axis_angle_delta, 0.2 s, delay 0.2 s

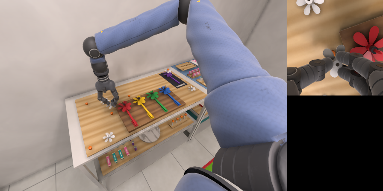R 718 -107 116, 0 -2 -100, -35 -94 1, 5, tips 0 -15 177, 15 11 178, -15 16 178. Base. Head -28 41. Camera 132 -44 659, 66 -35 -66, -47 -89 0

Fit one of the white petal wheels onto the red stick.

position: -3.4 -8.1 1.7; rotation: 0.18 0.07 0.98 5.1; gripper: 0.0; thumb: 0.0 0.3 -0.2; index: 0.0 -0.1 -0.1; middle: 0.0 -0.2 -0.1
